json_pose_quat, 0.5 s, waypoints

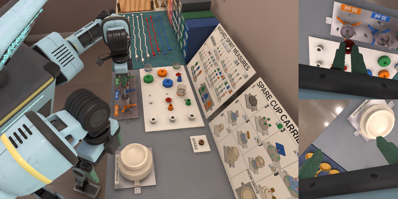R 497 -22 237, 0 0 -100, 0 100 0, 110. L 339 345 173, 0 0 -100, -49 87 1, 13. Base. Camera 737 -219 755, -31 63 -71, 91 41 -4
{"right": {"position": [0.497, -0.022, 0.237], "rotation": [0.000, 0.000, 1.000, 0.000], "gripper": 0.110}, "left": {"position": [0.339, 0.345, 0.173], "rotation": [0.002, 0.254, -0.967, -0.002], "gripper": 0.013}, "base": [0.000, 0.000, 0.000]}

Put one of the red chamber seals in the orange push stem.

{"left": {"position": [0.334, 0.338, 0.171], "gripper": 0.008}}
